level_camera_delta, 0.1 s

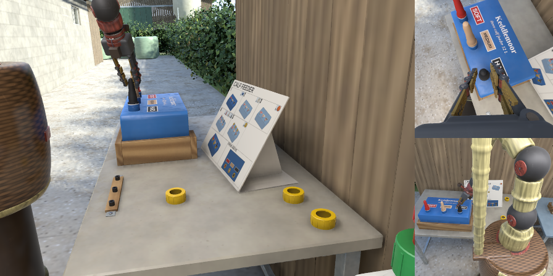R -283 150 1226, 8 86 51, 99 0 -16, 34. Camera 1197, -1 29 96, 100 4 0

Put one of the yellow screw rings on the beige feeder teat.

R500490500500500500538
